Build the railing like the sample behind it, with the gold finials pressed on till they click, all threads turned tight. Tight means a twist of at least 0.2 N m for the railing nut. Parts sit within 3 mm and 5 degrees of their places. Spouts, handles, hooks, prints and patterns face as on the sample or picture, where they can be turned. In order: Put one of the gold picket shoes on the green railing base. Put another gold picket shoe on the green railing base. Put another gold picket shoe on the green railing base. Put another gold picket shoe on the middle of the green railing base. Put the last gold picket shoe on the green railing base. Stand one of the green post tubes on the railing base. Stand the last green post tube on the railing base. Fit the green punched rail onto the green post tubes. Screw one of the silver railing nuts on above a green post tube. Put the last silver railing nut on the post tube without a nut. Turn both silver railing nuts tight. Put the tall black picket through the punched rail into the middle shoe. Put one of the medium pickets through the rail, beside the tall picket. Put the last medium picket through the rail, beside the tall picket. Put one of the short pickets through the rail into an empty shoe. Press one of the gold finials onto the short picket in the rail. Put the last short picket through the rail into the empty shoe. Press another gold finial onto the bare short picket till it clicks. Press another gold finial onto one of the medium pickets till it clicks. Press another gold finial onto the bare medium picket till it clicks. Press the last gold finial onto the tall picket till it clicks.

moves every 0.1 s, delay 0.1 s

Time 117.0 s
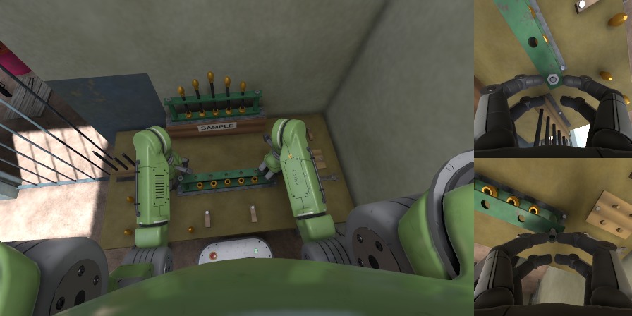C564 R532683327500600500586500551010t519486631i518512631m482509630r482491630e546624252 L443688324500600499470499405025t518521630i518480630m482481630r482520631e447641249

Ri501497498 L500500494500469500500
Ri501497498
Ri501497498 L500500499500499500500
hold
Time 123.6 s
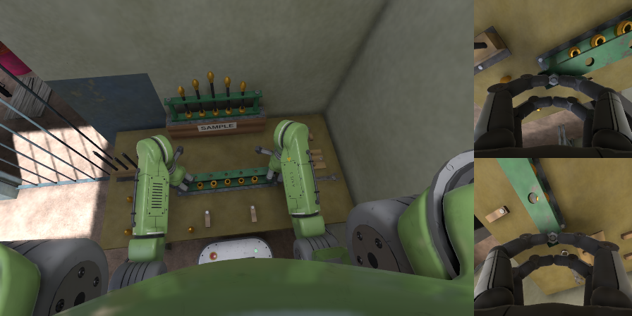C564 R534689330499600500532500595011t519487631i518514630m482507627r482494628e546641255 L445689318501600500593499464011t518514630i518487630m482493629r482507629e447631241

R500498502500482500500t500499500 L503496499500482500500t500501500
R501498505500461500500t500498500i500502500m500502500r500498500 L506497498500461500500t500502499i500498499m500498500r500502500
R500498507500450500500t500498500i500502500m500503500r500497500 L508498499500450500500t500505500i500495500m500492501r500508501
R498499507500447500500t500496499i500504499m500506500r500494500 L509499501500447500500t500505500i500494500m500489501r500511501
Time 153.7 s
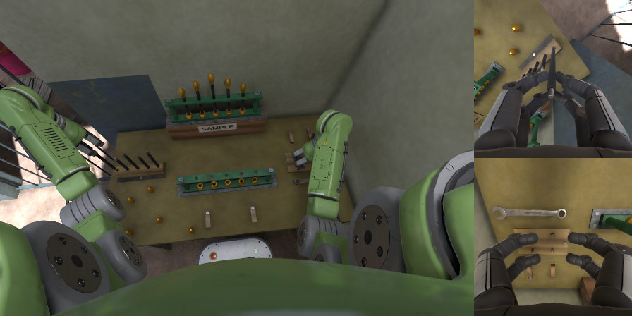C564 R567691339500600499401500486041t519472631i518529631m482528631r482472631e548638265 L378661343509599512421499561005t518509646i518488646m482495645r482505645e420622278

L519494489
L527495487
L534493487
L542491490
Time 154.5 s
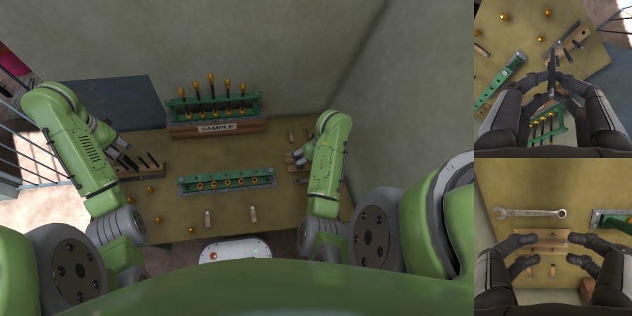C564 R567691339500600499401500486041t519472631i518529631m482528631r482472631e548638265 L408653336508599512421499562005t518509646i518488646m482495645r482505645e434623267

L554487510
L553487509500501499500
L553488506
L554487503
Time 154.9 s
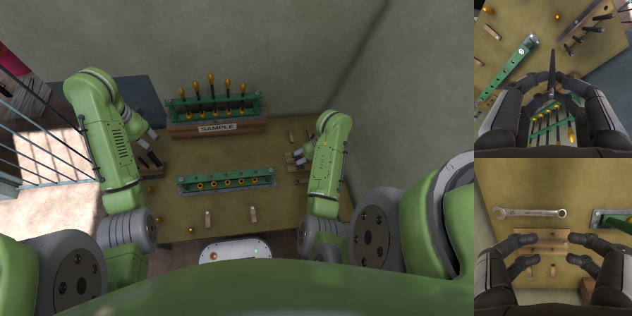C564 R567691339500600499401500486041t519472631i518529631m482528631r482472631e548638265 L432648340508599512422499562005t518509646i518488646m482495645r482505645e441621266

L554487500
L553487495
L552487492500501499500
L552488489
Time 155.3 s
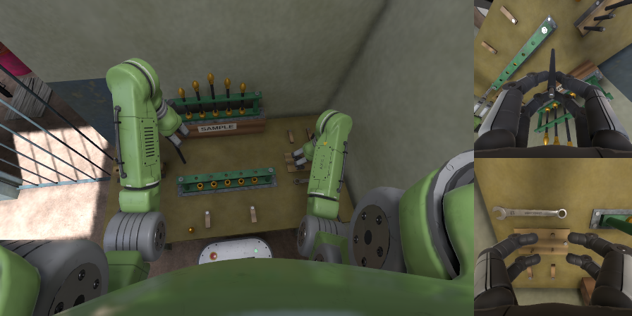C564 R567691339500600499401500486041t519472631i518529631m482528631r482472631e548638265 L455642340508599512422499562005t518509646i518488646m482495645r482505645e447617265

L551489487
L548491486
Re500501501 L544495485e509492494
L537504487e507500496
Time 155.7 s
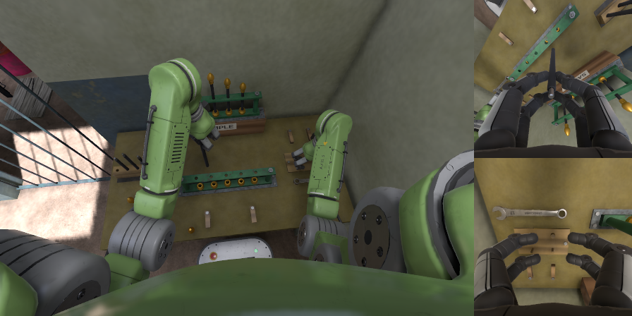C564 R567691339500600499401500486041t519472631i518529631m482528631r482472631e548638265 L477638334508599512422499563005t518509646i518488646m482495645r482505645e452614263

L530513489e505507496
L522511492e503504496
L515505494e502499497
L508501495
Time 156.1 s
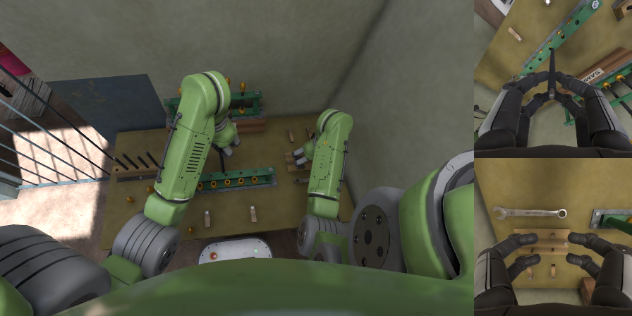C564 R567691339500600499401500486041t519472631i518529631m482528631r482472631e548638265 L490642330508599512422499563005t518509646i518488646m482495645r482505645e455614260

L503500497
hold
hold
hold
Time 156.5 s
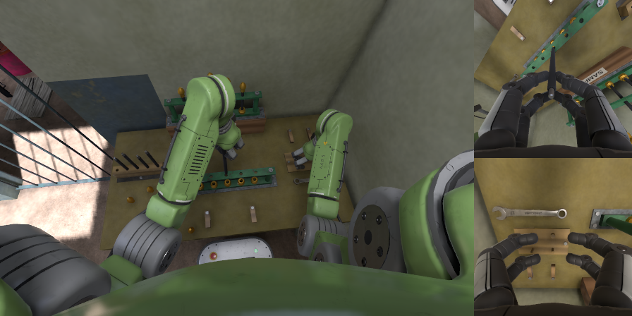C564 R567691339500600499401500486041t519472631i518529631m482528631r482472631e548638265 L491642330509599512422500563005t518509646i518488646m482495645r482505645e455614260

hold
hold
L498499498
hold
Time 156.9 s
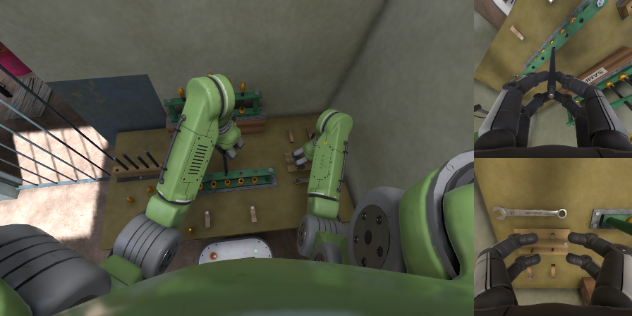C564 R567691339500600499401500486041t519472631i518529631m482528631r482472631e548638265 L491642330509599512422500563005t518509646i518488646m482495645r482505645e455614260

hold
hold
L499505499
L499511499
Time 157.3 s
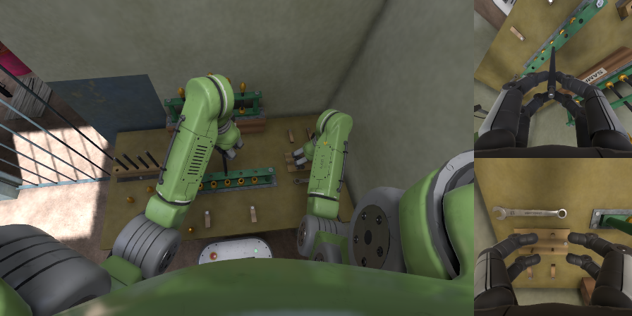C564 R567691339500600499401500486041t519472631i518529631m482528631r482472631e548638265 L491642330509599512422500563005t518509646i518488646m482495645r482505645e455614260

L499512499
L499509499
L499508499
L500507499
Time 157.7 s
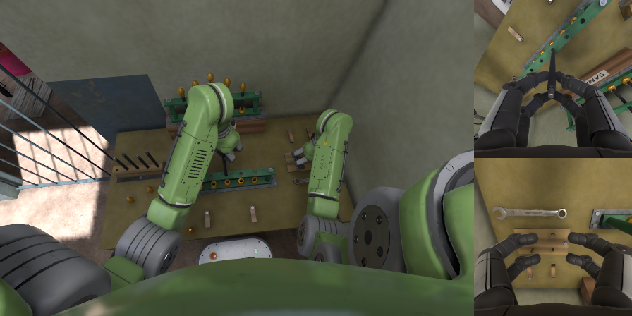C564 R567691339500600499401500486041t519472631i518529631m482528631r482472631e548638265 L491648330509599512422500563005t518509646i518488646m482495645r482505645e454618259

L499505499
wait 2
L500499498
L500500498
L500508499
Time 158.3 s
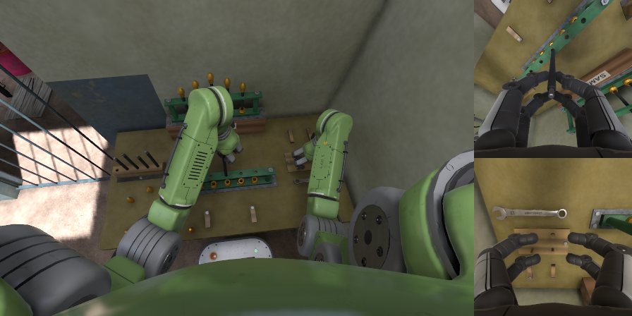C564 R567691339500600499401500486041t519472631i518529631m482528631r482472631e548638265 L491650330509599512422500563005t518509646i518488646m482495645r482505645e454619259

L499518500
L499526500
L499530500
L499530499
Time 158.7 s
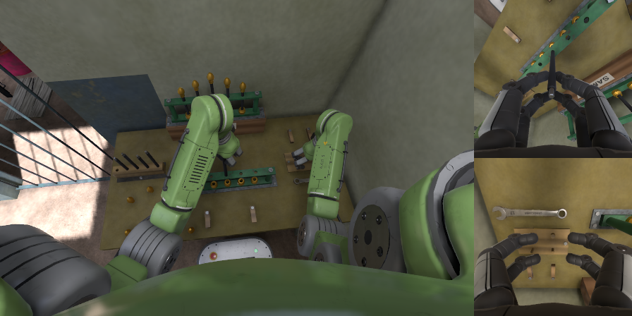C564 R567691339500600499401500486041t519472631i518529631m482528631r482472631e548638265 L491657330509599511422500563005t518509646i518488646m482495645r482505645e454623258

L499526499
L499520499
L499515499
L500512499
